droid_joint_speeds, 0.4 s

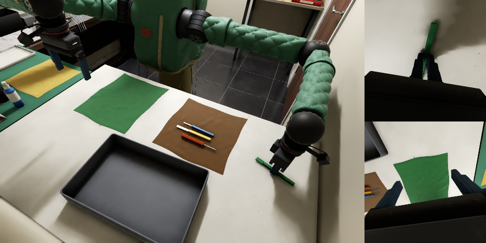R joints 109 23 -87 96 108 -98 75, 723 56 1028, 0 0 -100, 0 -100 0, 110. L joints -39 92 41 95 92 -92 77, 628 769 815, 0 0 -100, 94 -33 0, 11. Torso joints 444. Base. Camera 1094 620 1404, -64 -28 -72, -44 90 4

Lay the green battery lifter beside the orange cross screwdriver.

[0.00, 0.00, 0.00, 0.00, 0.00, 0.00, 0.00, 0.00, 0.03, 0.00, 0.01, 0.00, 0.01, -0.05, 0.01, 1.00, 0.000, 0.000, 0.000, 0.000]
